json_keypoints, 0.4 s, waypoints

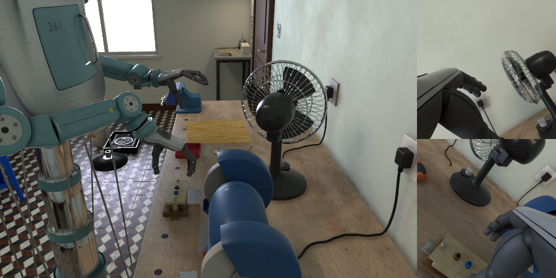R 371 -19 118, 0 7 -100, 99 14 1, 76, tips 15 1 125, 21 92 125, 4 92 125. L 363 304 240, 72 -22 -66, -69 -10 -72, 96, tips 15 12 123, 21 -106 124, 4 -106 125. Base. Camera 616 -815 577, -16 90 -41, 99 17 -2
{"right": {"points": [371.4, -27.5, 237.7, 323.7, -25.9, 117.6, 418.8, -12.8, 118.4], "thumb": [15.2, 1.2, 124.6], "index": [21.3, 92.4, 125.5], "middle": [3.6, 91.9, 125.3]}, "left": {"points": [276.5, 330.3, 319.6, 322.7, 298.8, 198.6, 402.7, 310.0, 281.9], "thumb": [15.2, 11.9, 123.1], "index": [21.2, -105.6, 124.3], "middle": [4.1, -106.2, 125.3]}, "base": [0.0, 0.0, 0.000]}

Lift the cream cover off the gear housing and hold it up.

{"right": {"points": [377.0, -14.5, 202.0, 329.2, -22.2, 82.2, 423.8, -6.6, 81.8], "thumb": [15.2, 1.6, 124.6], "index": [21.2, 92.2, 125.4], "middle": [3.6, 91.6, 125.3]}, "left": {"points": [277.9, 330.5, 321.2, 322.8, 298.9, 199.7, 403.7, 310.0, 282.1]}, "base": [-0.2, 0.0, 0.000]}
